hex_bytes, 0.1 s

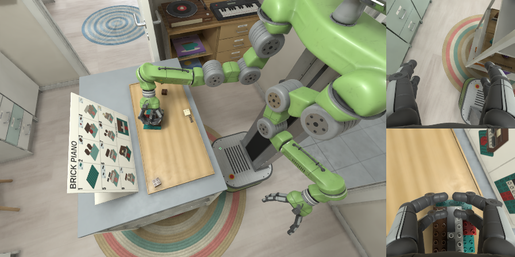R -207 775 450, -2 85 -53, -100 0 4, 6, tips 18 -11 131, 18 11 131, -18 13 131, -18 -13 131. L 381 845 36, -45 84 -31, -55 2 84, 126, tips 18 74 147, 18 -74 147, -18 -74 147, -18 74 147. Base. Camera 835, 1 88 48, 100 -1 0

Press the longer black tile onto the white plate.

7F0800811800800800F318008008008008008008008008008008117FD800800800800800800000800800800800800800800800800800800800800800800
